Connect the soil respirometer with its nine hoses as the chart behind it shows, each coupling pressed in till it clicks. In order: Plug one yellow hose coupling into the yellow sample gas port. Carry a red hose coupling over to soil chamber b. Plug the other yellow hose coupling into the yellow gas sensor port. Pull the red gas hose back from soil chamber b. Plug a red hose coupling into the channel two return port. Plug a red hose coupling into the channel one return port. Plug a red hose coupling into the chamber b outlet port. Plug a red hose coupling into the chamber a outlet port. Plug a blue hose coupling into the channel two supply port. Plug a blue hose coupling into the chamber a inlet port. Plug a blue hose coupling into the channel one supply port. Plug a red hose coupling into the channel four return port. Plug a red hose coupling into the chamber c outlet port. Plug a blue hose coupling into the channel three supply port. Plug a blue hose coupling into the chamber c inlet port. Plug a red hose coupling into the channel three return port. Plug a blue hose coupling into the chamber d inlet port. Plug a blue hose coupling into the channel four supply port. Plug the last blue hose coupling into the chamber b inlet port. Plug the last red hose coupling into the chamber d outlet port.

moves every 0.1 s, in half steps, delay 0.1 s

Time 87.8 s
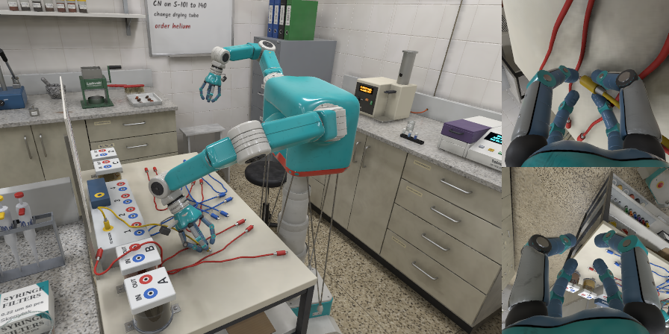C526 R451602644472596493524500403034t500476624i524500623m500524623r476500623e520551696 L472658437557576470419546463023t500518623i519500623m500481623r480500623e502578442

Lt500496500i495500500m500505500r504500500
Lt500501500i495500500m500505500r499500500
Lt500501500i495500500m500505500r499500500
Li494500500m500505500
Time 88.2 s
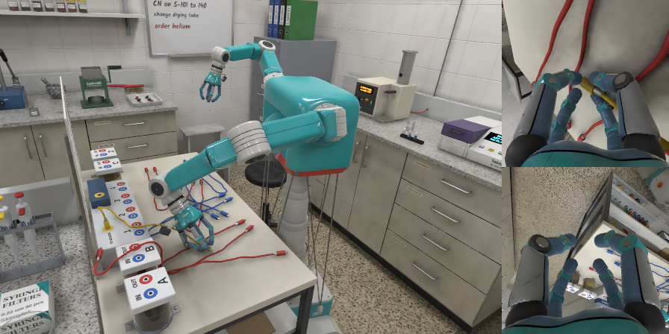C526 R451602644472596493524500403034t500476624i524500623m500524623r476500623e520551696 L472658437557576470419546463017t500516623i513500623m500486623r481500623e502578442

L500498500i494500500m500505500
Li494500500m500505500
Li494500500m500505500
Li493500501m500506500
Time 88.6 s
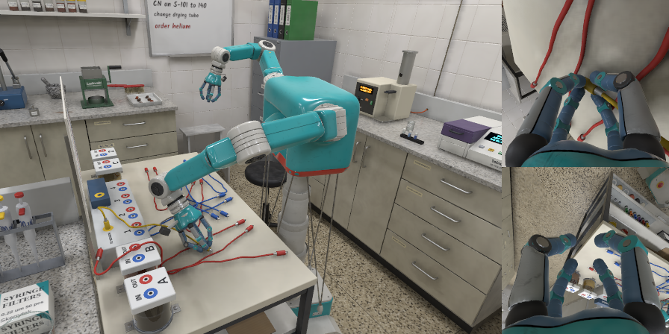C526 R451602644472596493524500403034t500476624i524500623m500524623r476500623e520551696 L472658437557576470419546463013t500517623i508500624m500491624r480500623e502578442

Lt500499500i493500501m500502499r501500500
Lt500492497i489500493m500510494r510500496
Li489500491m500511493
Li489500491r511500496
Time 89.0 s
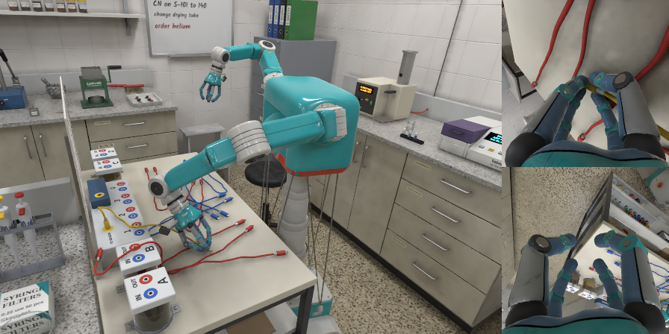C526 R451602644472596493524500403034t500476624i524500623m500524623r476500623e520551696 L472658437557576470419546463008t500514623i505500625m500492623r481500623e502578442

Lt500494497i488500492m500511494r511500496
Lt500493497i488500492m500513493r512500495
L502498500t500492496i486500491m500514492r514500494
L502492500t500491495i485500490m500515491r515500493
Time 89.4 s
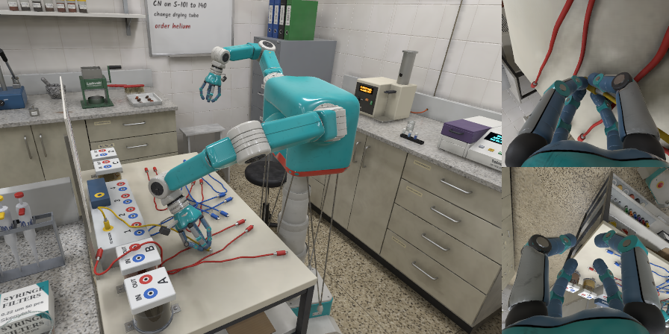C526 R451602644472596493524500403034t500476624i524500623m500524623r476500623e520551696 L472658437557576470419546463007t500513623i504500623m500492623r482500623e502578442

L502484500t500491495i484500489m500516490r516500492
L502478500t500490495i483500489m500517490r517500492
L502474500t500490495i482500488m500518489r519500491
L502472500500500502500t500489494i481500487m500519488r520500489e504476498
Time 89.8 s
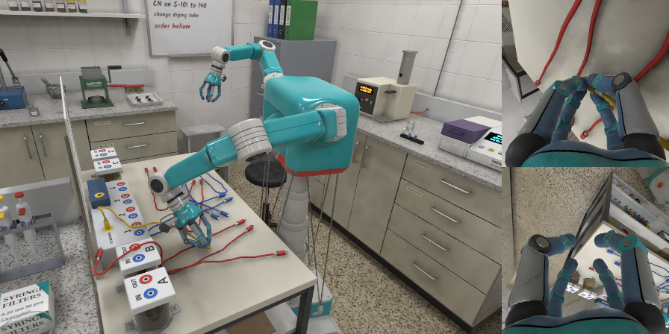C526 R451602644472596493524500403034t500476624i524500623m500524623r476500623e520551696 L472654437557576470419546463006t500512622i504500623m500493623r482500623e503576441

L500468502499498506500t500489494i480500486m500520487r521500488
L500452502497496512500t500488493i479500485m500521486r522500487
L502436500496494519500t500487493i478500484m500522485r523500487
L502424502495492527500t500486492i477500483m500523484r524500486
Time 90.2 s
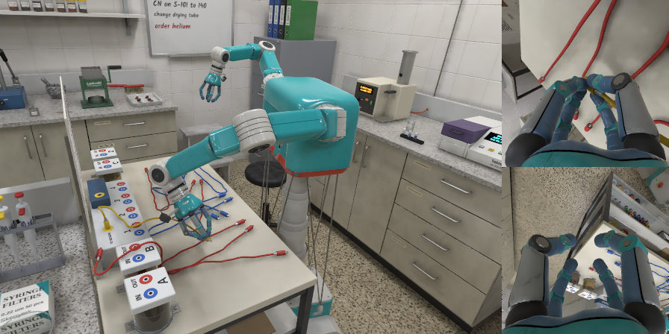C526 R450602644472596493524500403034t500476624i524500623m500524623r476500623e520551696 L472645437551580470417538460005t500512622i503500623m500493623r482500623e507566438

L499418504496490531500t500486491i477500481m500525482r525500484
L491420511496488535500t500485491i476500480m500526481r527500483
L486430518498488534500t500485490i475500479m500526480r528500482
L479440525498488532500t500484490i474500479m500527479r529500481
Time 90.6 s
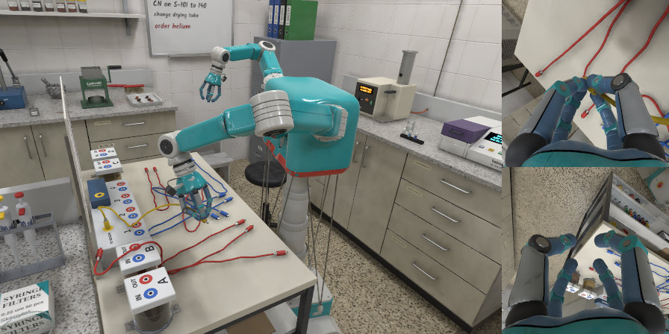C526 R451602644472596493524500403034t500476624i524500623m500524623r476500623e519551696 L470629440532590471413516453005t500511622i503500622m500493623r482500623e517554432

L470450532498488532500i473500477m500528477r530499480
L461460541500488534500t500483489i473500476m500529476r531499479
L454468550500488534500t500482488i472500475m500530475r532499478e497476512
L441474562500486534500i471500474m500531474r533499477e479480525
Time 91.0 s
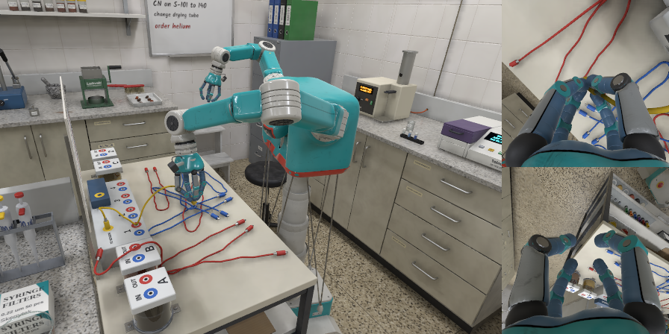C526 R451602644472596493524500403034t500476624i524500623m500524623r476500623e520551696 L461621448511596473417494445004t500511622i502500622m500493622r482500623e519548433

L428478573502486534500t500481487i470500472m500532473r533499475e466488534
L421480580504488534500i470500471m500532472r534499474
L419480582504488534500t500479485i469500470m500533470
L422482570504486534500t500479484i468500469m500534469r535500473
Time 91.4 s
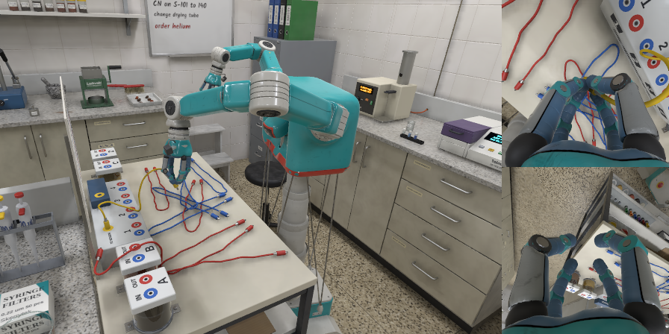C526 R451602644472596493524500403034t500476624i524500623m500524623r476500623e520551696 L445617465490596475426476437003t500510621i502500622m500493622r482500623e511546442

L426484555504486534500t500479484i468500468m500535468r536500472
L424486542506488534500t500479484i468500467m500535467r537500471
L417490530508488535500t500479484i467500466m500536466r538500470
L413494517508488535500
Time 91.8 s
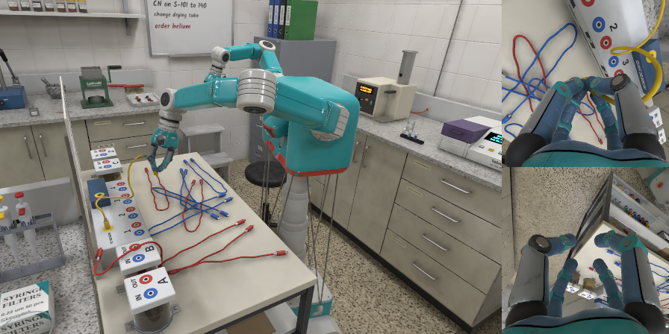C526 R451602644472596493524500403034t500476624i524500623m500524623r476500623e520551696 L427614475469592478441463429002t500509620i501500621m500494622r482500623e504548449

L414496505508488533500t500477482i466500463m500537463r539500467
L409500495508490533500t500477481i465500461m500538461r540500465
L406506487508490531500t500476481i465500460m500538460e471536528
L409516483507492527500t500476480i464500459m500539459r541500464e470542532
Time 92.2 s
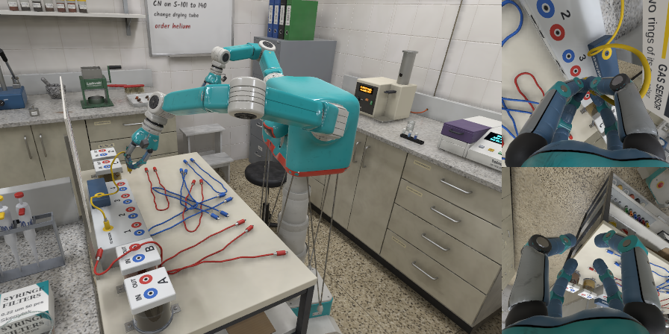C526 R451602644472596493524500403034t500476624i524500623m500524623r476500623e520551696 L406615475449584480457456421002t500509620i501500621m500494622r482500623e498554455

L419524480507494521500t500475479i464500457m500539457r542500462
L435534478504496514500i464500456m500539456r542500461
L449540476t500474478i463500455m500540455r543500460
L465534480t500474477i463500453m500540453r543500458
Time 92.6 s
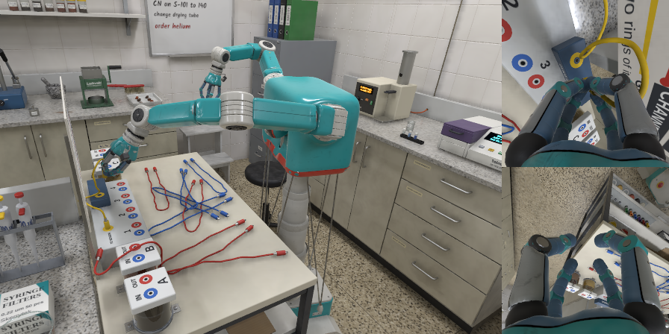C526 R451602644472596493524500403034t500476624i524500623m500524623r476500623e520551696 L391622471442579482464455419001t500509620i501500621m500494622r482500623e492566463

L480524486t500477481i465500461m500538461r540500465
L493510493t500479484i468500466m500535466r538500470
L500502498500500502500
hold
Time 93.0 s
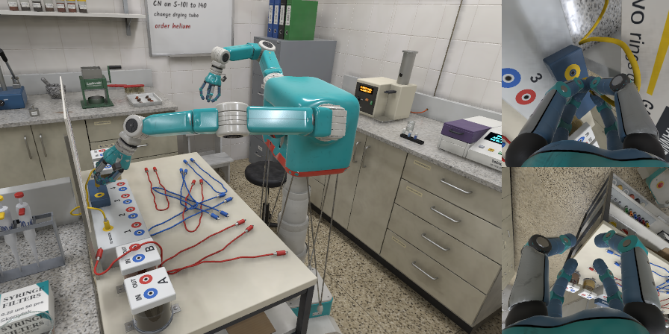C526 R451602644472596493524500403034t500476624i524500623m500524623r476500623e520551696 L388625470441579482464454419002t500509620i501500621m500494622r482500623e490571465

hold
L502496500
hold
L502494500
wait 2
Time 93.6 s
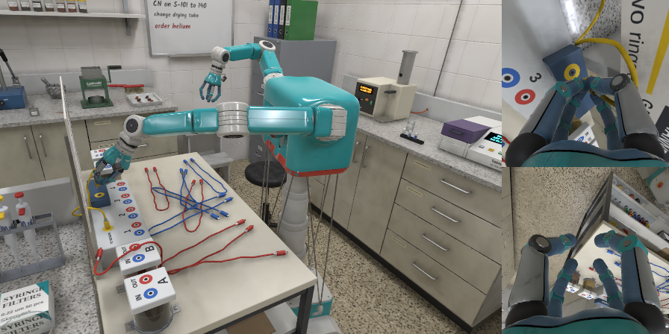C526 R451602644472596493524500403034t500476624i524500623m500524623r476500623e520551696 L388625470441579482464454419002t500509620i501500621m500494622r482500623e490571465

hold
L502496498 B500500499
R504498503 L503496494500498500500 B499500496
R507498507500502500500 L505496489 B499500492
R512496513500504500500 L507496489 B499500486
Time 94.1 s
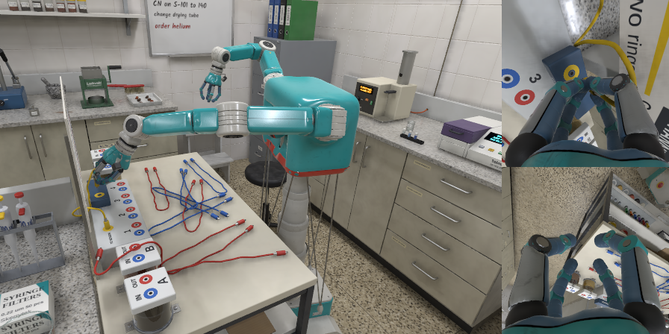C526 R452603645472596494523500403034t500476624i524500623m500524623r476500623e522551696 L388625469441579482464455418002t500509620i501500621m500494622r482500623e490571465

R516496516500504500500 L506496487498498500500 B498500482
R516498516500504500500 L508496483498496500500 B497499479
R512498513 L513494476500494500500 B497498478
R507498511500502500500 L514496468500494500500 B497497477
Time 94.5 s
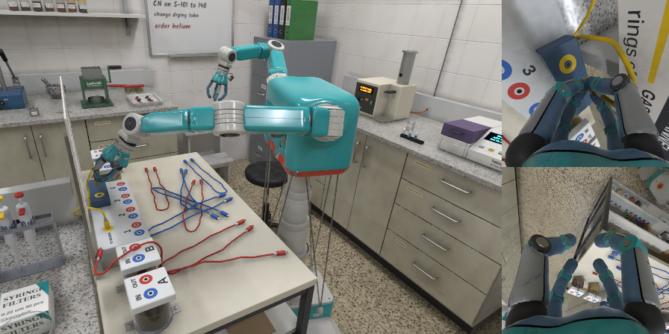C526 R460602653471596496515500401034t500476624i524500623m500524623r476500623e535550697 L386625474441579483462454420002t500509620i501500621m500494622r482500623e487570466

R505498507 L515498462500494500500 B497497477
R505498505 L517498460500494500500 B497496477
R502496504 L519496461500492500500 B497495479
R500496502 L520494463500492500500 B497494482
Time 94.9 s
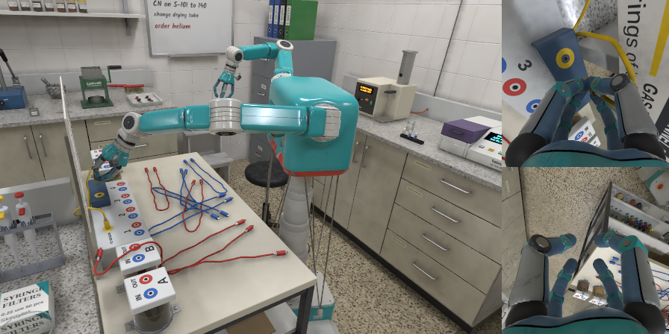C526 R468602659471596498509500400034t500476624i524500623m500524623r476500623e545549697 L385625475441579483462454420002t500509620i501500621m500494622r482500623e485568463

R496498500 L518496466500494500500 B498494484
R496498499500498500500 L515496472500496500500 B499493486
R493498495 L513498478500496500500
R491496493500496502500 L514496482500496500500
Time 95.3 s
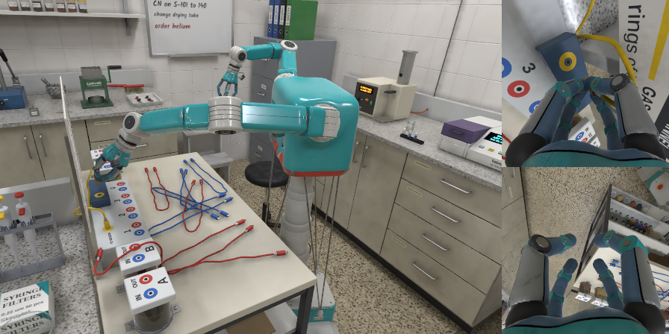C526 R471602661471596498507500400034t500476624i524500623m500524623r476500623e549550698 L386625473441579483462454419002t500509620i501500621m500494622r482500623e486566460

R489496491 L514496482500496500500
R491498491500498500500 L510498485
R495498495 L507498489500498500500
R498498498500498500500 L503498496
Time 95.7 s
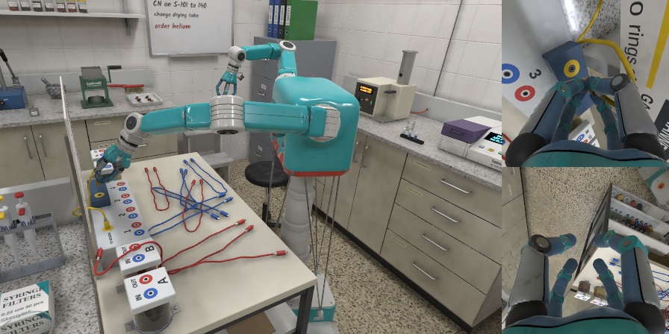C526 R469602660471596498509500400034t500476624i524500623m500524623r476500623e546550698 L388625471441579482464454419002t500509620i501500621m500494622r482500623e487565457

L504496498
R502498500
L504496500
R500498498
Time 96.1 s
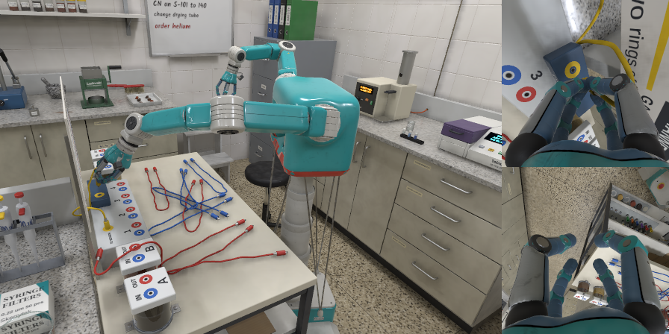C526 R469602660471596498509501400034t500476624i524500623m500524623r476500623e546551698 L389625470441579482464454419002t500509620i501500621m500494622r482500623e487565457

R502498500 B500500500
L500500498500504496500
L503504496497510488500
L497514492494514483500
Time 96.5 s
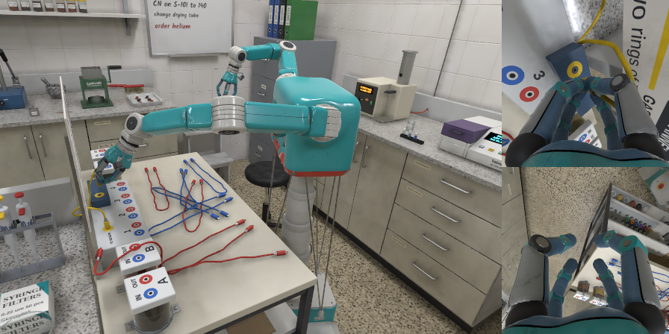C526 R470602660471596498509501400034t500476624i524500623m500524623r476500623e547551698 L389625470443581483459455421002t500509620i501500621m500494622r482500623e487566458

L493520491491518479500
L497518492494516483500
L502512498
R502496500 L502508500500502498500
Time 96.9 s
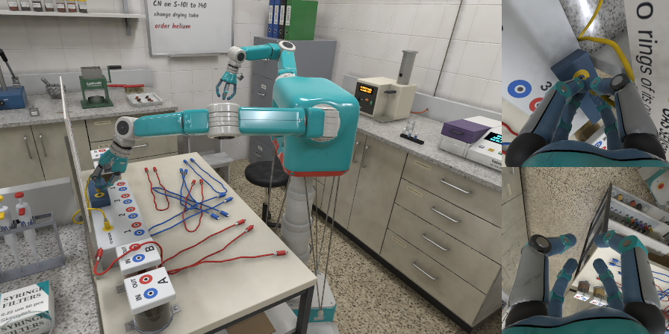C526 R469603660471596498509501400034t500476624i524500623m500524623r476500623e546551698 L388630469451586485447457427002t500509620i501500621m500494622r482500623e484572462

L498506502
L496508502
L500508500502500498500
L502516498503500496500t500478482i467500463m500537463r539500467
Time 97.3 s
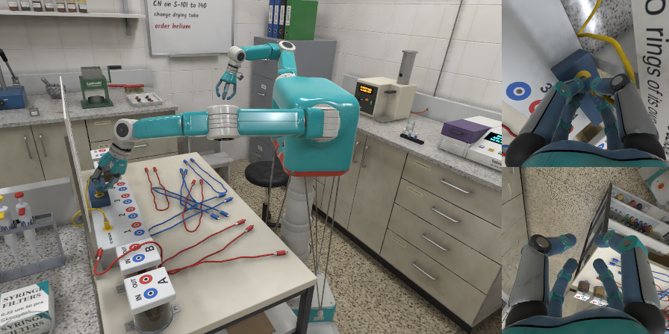C526 R469602660471596498509500400034t500476624i524500623m500524623r476500623e546551698 L387631469452587486446458427002t500509620i501500621m500494622r482500623e484573464

L500526496505500495500t500475478i464500456m500540456r542500461
L502534498505500495500t500473475i462500450m500541450r544500455
L500542498503500496500t500472473i462500447m500542446r545500452
L500542498503500494500m500542447
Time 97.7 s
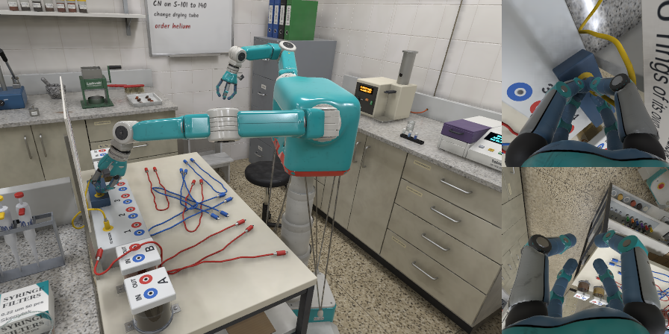C526 R470602660471596498509500400034t500476624i524500623m500524623r476500623e546551698 L388633469453588489446461426001t500508620i500500621m500494622r482500622e483576465

L500534498t500472474r545500453
L500526500498500496500
L500516500494500501500
L500508502494500501500
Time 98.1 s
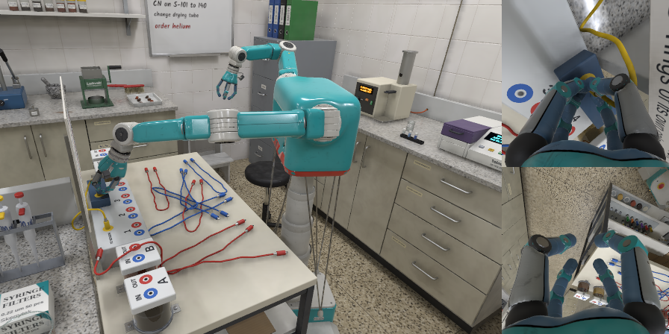C526 R469602660471596498509500400034t500476624i524500623m500524623r476500623e546551698 L388633469453587487446460426001t500508620i500500621m500494622r482500622e483575464

L500504502494500501500
L500502502496500502500
hold
L500502500500500500500
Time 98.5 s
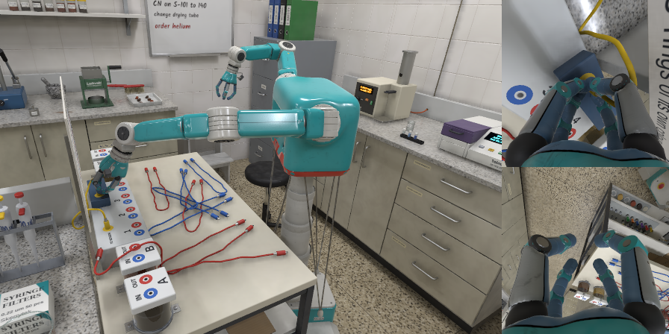C526 R469602660471596498509501400034t500476624i524500623m500524623r476500623e546551698 L388633469451586485447457427001t500508620i500500621m500494622r482500622e484574463

hold
hold
L500498500
L498494502
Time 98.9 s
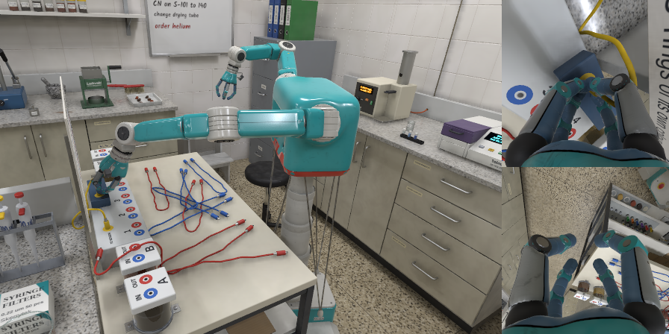C526 R469602660471596498509501400034t500476624i524500623m500524623r476500623e546551698 L388633469452586485446457427001t500508620i500500621m500494622r482500622e484574463

L498492500t500476479i466500457m500538456r543500461
R502498502 Lt500491493i484500483m500520482r527500483
Lt500509502i514500500m500492499r503500498
L500492500t500515503i523500502m500483501r494500500
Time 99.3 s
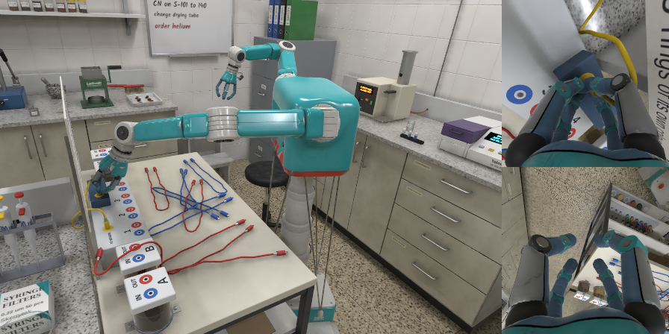C526 R469602660471596498509501400034t500476624i524500623m500524623r476500623e546551698 L387633469452586485446457427004t500510620i501500619m500492621r482500623e484574463

Lt500517504i522500504r494500500
Lt500515503r494500501
Lt500505501r497500501
Lt500499500r499500501
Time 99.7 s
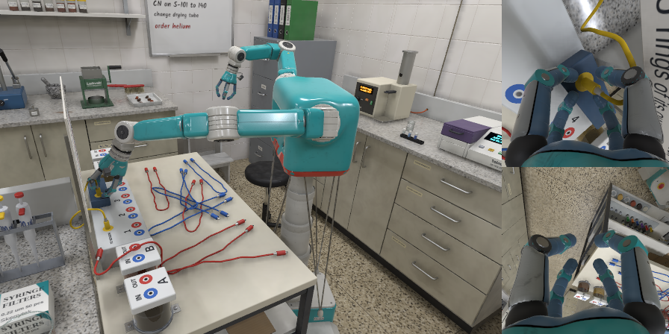C526 R469602660471596498509501400034t500476624i524500623m500524623r476500623e546551698 L387633469452586485446457427036t500527624i522500623m500478623r475500623e484574463

Lr501500500
L502494502m500498501
L506488503
L513480504t500499500
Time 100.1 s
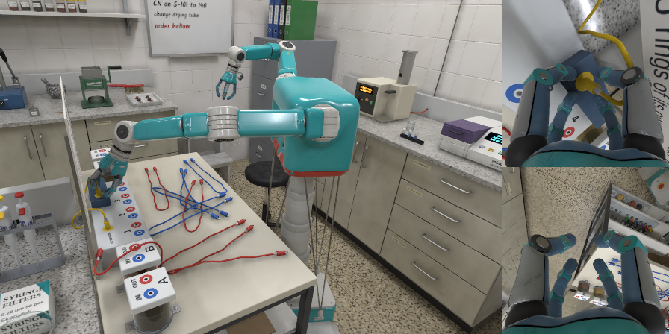C526 R469602660471596498509501400034t500476624i524500623m500524623r476500623e546551698 L388632469452586485446457427035t500524623i523500623m500476623r476500623e484573463

L525464509m500500499
L542444515m500501500
L555432517
L561430519
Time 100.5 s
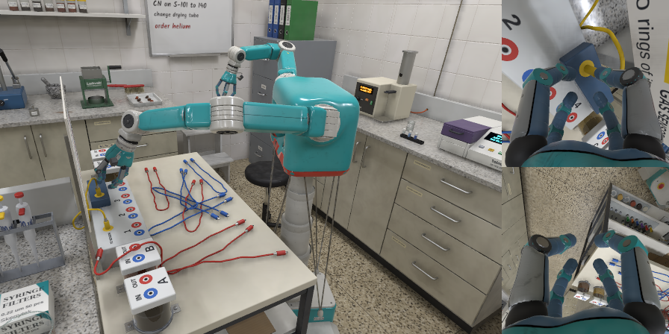C526 R469602660471596498509501400034t500476624i524500623m500524623r476500623e546551698 L396622472451586485447457427034t500524623i523500623m500476623r476500623e489562455

L558436515502500498500
L551446508504498498500
L546456494505494495500
L544462482509490491500
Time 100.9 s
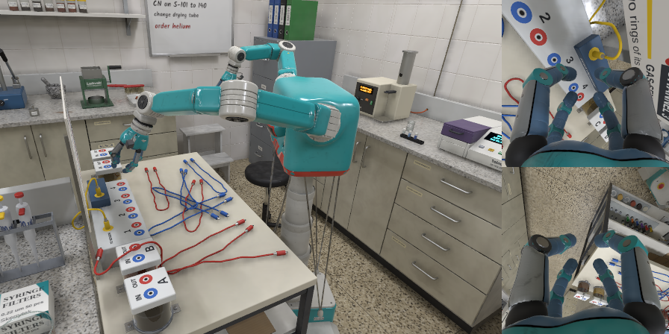C526 R469602660471596498509500400034t500476624i524500623m500524623r476500623e546551698 L407611473453587485448459425033t500524623i523500623m500477623r476500623e496552447

L541468469511486489500
L537474459512484486500
L539482443512482484500
L541488424512482484500e532496466
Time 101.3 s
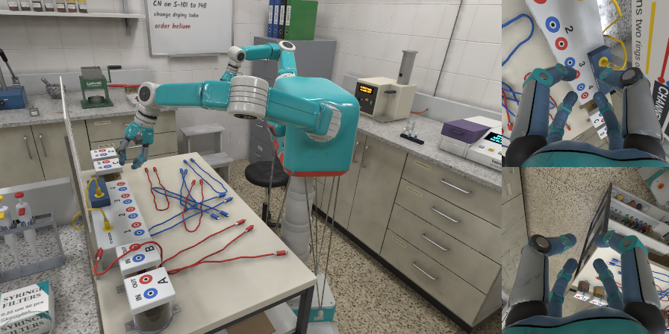C526 R469602660471596498509500400034t500476624i524500623m500524623r476500623e546551698 L415605464463592488453471417033t500524623i523500623m500477623r476500623e502549441

L545490404510482487500e541498459
L549490391510482487500e543500458
L551494389510480485500
L546496400510480485500
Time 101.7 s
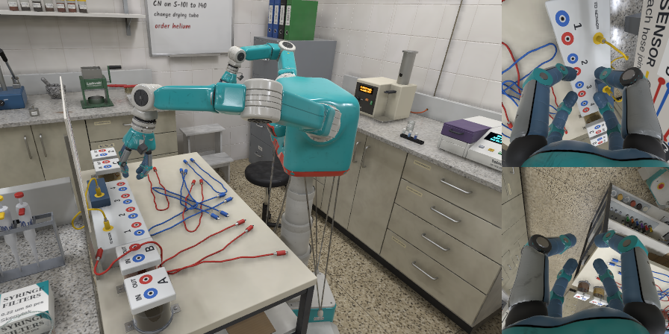C526 R469602660471596498509501400034t500476624i524500623m500524623r476500623e546551698 L425604442475596492463482409033t500524623i523500623m500477623r476500623e510549432

L539502411508480485500
L535508423508480485500
L532518432508480483500
L529528438506482483500
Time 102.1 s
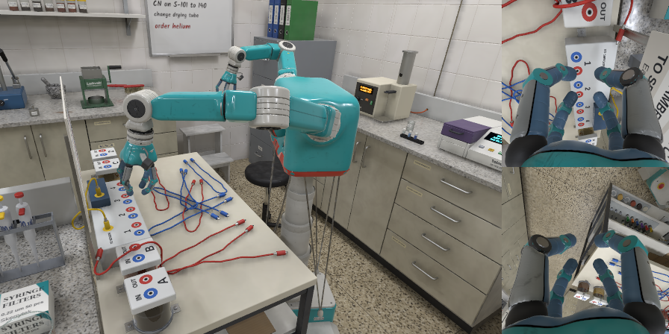C526 R469602660471596498509501400034t500476624i524500623m500524623r476500623e546551698 L432606425487599495476492403033t500524623i523500623m500477623r476500623e512553429

L525542444504484485500
L524554449505486489500
L523562455503490492500
L519568459501494496500
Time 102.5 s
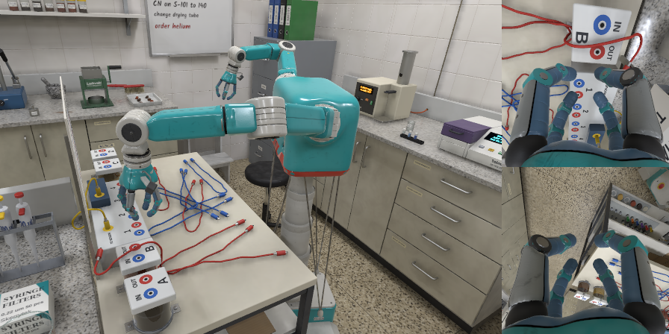C526 R469602660471596498509501400034t500476624i524500623m500524623r476500623e546551698 L437618413496600498485498401033t500524623i523500623m500477623r476500623e511559428

L513560474
L507542489
L504520498
hold
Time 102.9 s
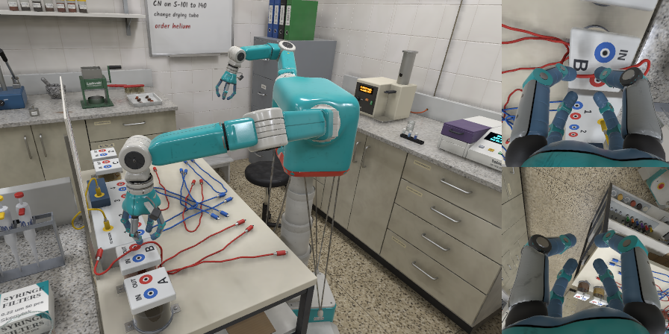C526 R469602660471596498509501400034t500476624i524500623m500524623r476500623e546551698 L439628410497600498486498401033t500524623i523500623m500477623r476500623e511564426

hold
L500498500t500499500m500501500r501500500
L500506502500500498500t500496499i496500499m500505498r505500498
L500516504t500488495i485500494m500516493r516500493
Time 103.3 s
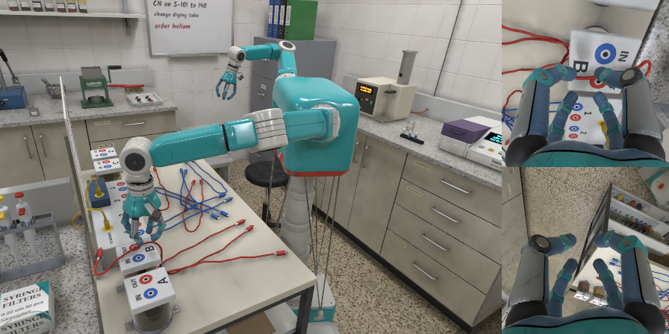C526 R469602660471596498509501400034t500476624i524500623m500524623r476500623e546551698 L439629410497600498486498401031t500522623i523500623m500478623r477500623e511564427

L500524504t500496498i495500498m500505498r505500498
L500526502500500498500t500491496i487500494m500513494r513500494
L502522502t500505503i506500504m500493504r493500504
L502516500i507500504
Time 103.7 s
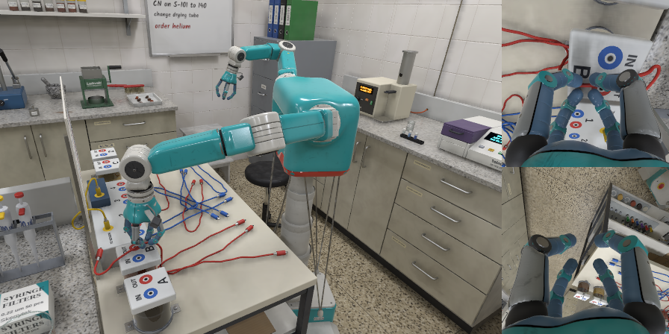C526 R469602660471596498509501400034t500476624i524500623m500524623r476500623e546551698 L439634410499600498486498401012t500514620i512500619m500489619r488500619e509567427

L502508500502498500500
hold
Lt500502501i504500502m500495502
Lt500497500i498500501m500501501r503500500
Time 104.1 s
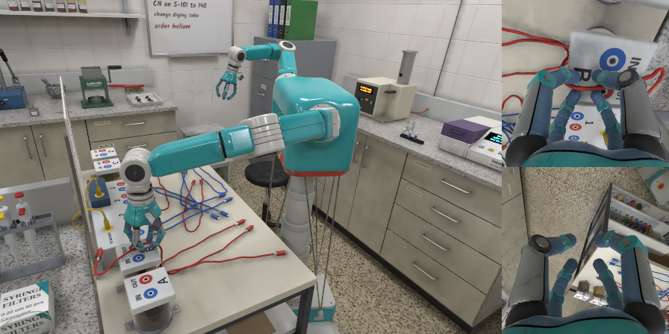C526 R469602660471596498509500400034t500476624i524500623m500524623r476500623e546551698 L439635410499600499487499401023t500519623i518500622m500482622r481500623e509568427

Lt500496501i497500501m500503501r504500501
Lt500495500
Lt500495500i496500500m500504500r505500500
Lt500494500i495500500m500505500r506500500
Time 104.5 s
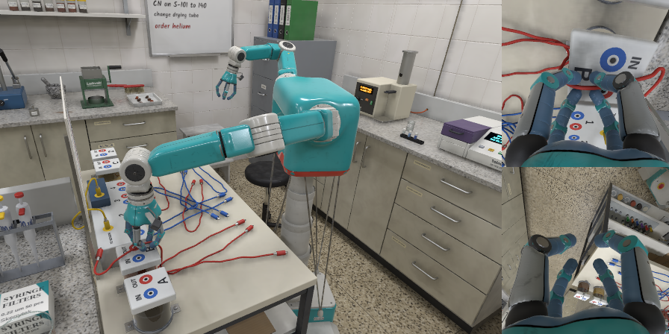C526 R469602660471596498509500400034t500476624i524500623m500524623r476500623e546551698 L439635411499600499487499401016t500514623i515500623m500485623r485500623e509568427

Lt500495500i495500500m500505500
Lt500495500i496500500m500504500r505500500
Lt500495500i495500500m500505500r505500500
Lt500495500i495500500m500505500r505500500
